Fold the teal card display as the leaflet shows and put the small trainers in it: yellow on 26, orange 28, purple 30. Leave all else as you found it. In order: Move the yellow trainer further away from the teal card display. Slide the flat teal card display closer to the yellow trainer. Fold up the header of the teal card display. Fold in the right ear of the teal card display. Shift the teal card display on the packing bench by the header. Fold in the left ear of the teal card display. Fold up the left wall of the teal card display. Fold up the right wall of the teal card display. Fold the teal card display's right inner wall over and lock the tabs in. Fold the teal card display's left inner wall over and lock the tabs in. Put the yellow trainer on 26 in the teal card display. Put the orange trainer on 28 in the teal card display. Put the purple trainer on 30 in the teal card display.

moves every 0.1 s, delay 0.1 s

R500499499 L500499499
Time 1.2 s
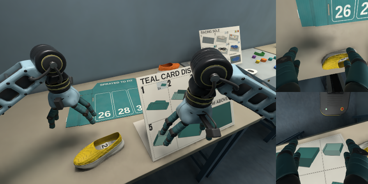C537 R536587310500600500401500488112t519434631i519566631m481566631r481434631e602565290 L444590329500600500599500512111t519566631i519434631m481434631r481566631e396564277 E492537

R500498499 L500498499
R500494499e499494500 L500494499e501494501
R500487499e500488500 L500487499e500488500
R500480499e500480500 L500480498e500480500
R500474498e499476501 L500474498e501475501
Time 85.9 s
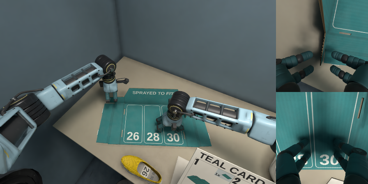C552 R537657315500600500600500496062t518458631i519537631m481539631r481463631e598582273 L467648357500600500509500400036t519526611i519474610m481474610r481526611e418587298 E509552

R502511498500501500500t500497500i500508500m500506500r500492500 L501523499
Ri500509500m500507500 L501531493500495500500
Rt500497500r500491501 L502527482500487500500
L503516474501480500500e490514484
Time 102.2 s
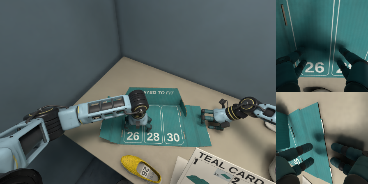C552 R584659323452587513584550478036t519474611i519526610m481526610r481474610e618568254 L500657317500600500600500495081t518549631i519452631m481452632r481548631e427598294 E509552

R490501501i500501501e498498506 Lm500503500
R492500501m500501501 Lt500500501i500502500
hold
R496499501497500501500
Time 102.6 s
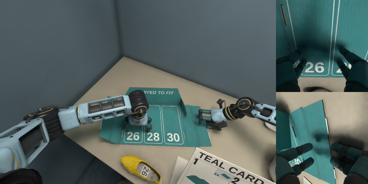C552 R581660323452587513584550478036t519474611i519526610m481526610r481474610e618567255 L500657317500600500600500495081t518549631i519452631m481452631r481548631e427598294 E509552

R496498501493500502500m500501501 Li500503500r500499500
R497497502488499503500 Lt500494500i500510501m500510501r500491500
R497497502483499504500 Lt500489500i500519500m500519500r500482500
R496497502480496504500m500499499 Lt500485499i500524499m500524499r500478499
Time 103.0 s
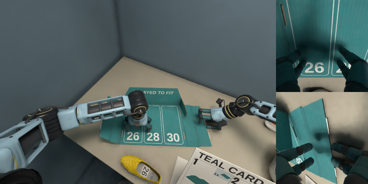C552 R581659323450587507583550476036t519474611i519527611m481528612r481474610e616567258 L500657317501600500600499495081t518548632i519451631m481451631r481547631e427598294 E509552

R495497502478492504500 Lt500489500i500519500m500519500r500483500
R494497501479487503500 Lt500496500i500509500m500510500r500490500
R493497500482483502500m500498499 Lt500503501i500500501m500502501r500497501
R492497499487481501500 Lt500504501i500497501m500498501r500500501
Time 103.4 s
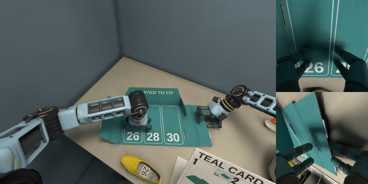C552 R580658322447583482583547471036t519474611i519526610m481527612r481474610e608571269 L500657317500600501600500495059t518539631i519463631m481462631r481540631e427598294 E509552

R492498498492479500500m500498498 Lt500505501i500495501m500496501r500502501
R492499496496477500500 Lt500506500i500494501m500495501r500503501
R492500496499476500500 Lt500507500i500493501m500494501r500504501
R492500496500477500500 Li500492500r500505500
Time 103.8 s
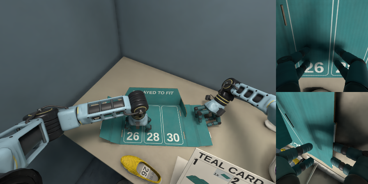C552 R579657321453579460588545486037t519474611i519527611m481527611r481474610e595575278 L500657317500600501600500495060t518539631i519463631m481461631r481540631e427598294 E509552

R492500496500478500500 Lt500504500m500494500r500506500
R494499496502480501500m500499499 Lt500503500i500490500m500491500r500510500
R499498496506482503500 Lt500504500i500488500m500490500r500512500
R502496496510485505500 Li500486500m500488500r500513500
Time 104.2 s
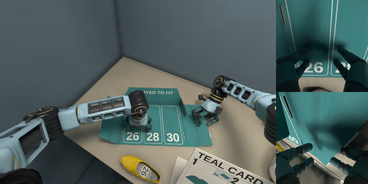C552 R578657319465579450589545510037t519474611i519527611m481526610r481474610e590575281 L500657317500600500600500495067t518545631i519461631m481460631r481539631e427598294 E509552

R502494496514489507500i500499499 Lt500504500i500485500m500486500r500515500
R500491497517495508500 Lt500503499i500487499m500485499r500514499
R497489498519501508500m500501501 Lt500503499m500484499r500514499
R493486500519507506500i500498498 Li500501500m500483499
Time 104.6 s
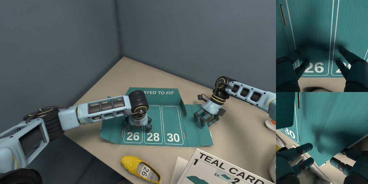C552 R579656318467584457583548529037t519474611i519527612m481525610r481474610e600570276 L500657316500600500600500495083t518548631i519448631m481459631r481547631e427598293 E509552

R488483501519513503500e536478466 Li500505500m500483499r500499500
R481479502517517499500 Li500506501m500483500r500494501
R475477503512520495500 Lm500483500r500493501
R470477504507521491500 Lt501504500m500483499
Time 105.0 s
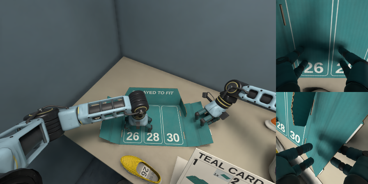C552 R575651319460590481585544530037t519474611i519527611m481526610r481474610e612563265 L500657316500600500600500496081t518547630i519449631m481455630r481554631e427598293 E509552

R467480505504521489500 Lt501504501i500503500r500495500
R464483505502520487500 Lr500494501
R463487505501518486500 Lm500502501r500492501
R464491505501515486500 Lm500510501
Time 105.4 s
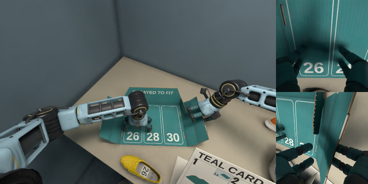C552 R565644321469595497595531510036t519474611i519526610m481526610r481474610e615557263 L500658317500600501600500495081t519549631i519452630m481440630r481552630e427598294 E509552

R466495504501510487500 Lm500512501r500492500
R467499503500505488500e475490529 Lm500512501r500492501
R469502502500502488500 Li500502502m500511501r500492501
R486503502499500490500 Lm500511501r500493501
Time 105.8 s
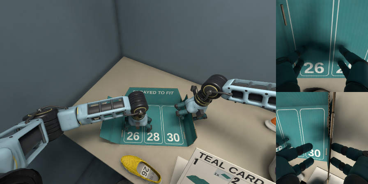C552 R554641322484599501599516496036t519474611i519526610m481526611r481474610e609553272 L500658317501600501600499495081t519549631i519452630m481445630r481549630e427598293 E509552

R514501500 Lm500512501
R539498500 L498508500t500501500m500511501r500492501
R553497499i500501500 L498503500
R550490499i500501501 L498495500i500500501m500508501
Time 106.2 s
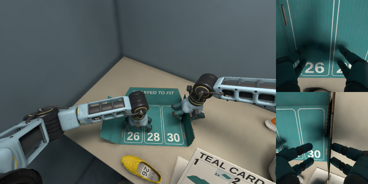C552 R556642322493600500600507496035t519474611i519526610m481526611r481474610e607551274 L500657317500600501600500495080t519550631i519453631m481452631r481549631e428598293 E509552

R539477498 L498487500t500500501
R524473498 L498483499t500499500m500501500r500495501
R512480497 Lt500498500i500499500m500495500r500503500
Li500499499m500494499r500505499
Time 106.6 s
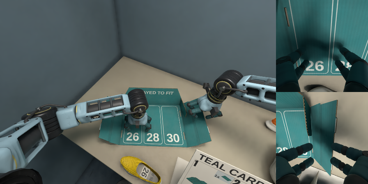C552 R570636321492600500600508496036t519474611i519526611m481526611r481474610e614549263 L500654316500600500600500495081t519550632i519453632m481458631r481542632e426597293 E509552

Lr500506499
L500500500m500497500
Lr500502500
hold
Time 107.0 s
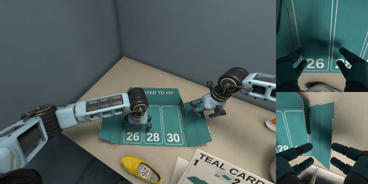C552 R572634321493600500600507496036t519474611i519526611m481526611r481474610e615548262 L500653316500600500600500495080t519548631i519452631m481453631r481547631e426597293 E509552

hold
R499499497
R499500497
hold
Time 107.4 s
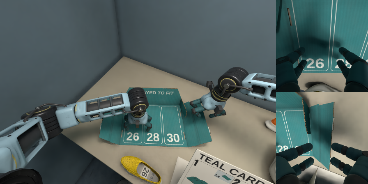C552 R572634320493600500600507496036t519474611i519526611m481526611r481474610e615548262 L500653316500600500600500495080t519548631i519452631m481452631r481548631e426597293 E509552

hold
hold
R517502498500500509500 L499492504500493500500t500496500i500505499m500504499r500495499e503502499
R536507498501500519500 L500484510500485500500t500490491i500513487m500512487r500487487
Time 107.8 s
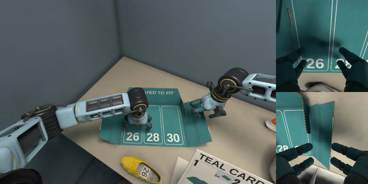C552 R572634320493600500600507496036t519474611i519526611m481526611r481474610e615548262 L500653316500600500600500496080t519548631i519452631m481452631r481548631e426597293 E509552

R549517497501501527500 L501479516500478500500t500488487i500514486m500513486r500486486
R548524497502501527500 L502478521500474500500t500484482i500515483m500516483r500485483
R533520498502501519500 L502479526500470500500t500489488i500509490m500510490r500491490
L501479531500466500500t500498499i500505498m500505498r500495498
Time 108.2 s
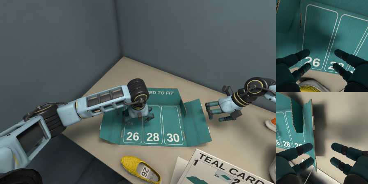C552 R586640320464593501593536496036t519474611i519526611m481526611r481474610e620554252 L500646322500600500598500522047t518532617i519468617m481468617r481532617e428597294 E509552

L500479535500462500500t500497497i500503497m500503497r500497497
L501479537501458500500t500496498i500506498m500505498r500494498
L502479538501457500500t500489493i500513493m500513493r500487493
L503480539501457500500t500499500i500502499m500502499r500498499e520483515
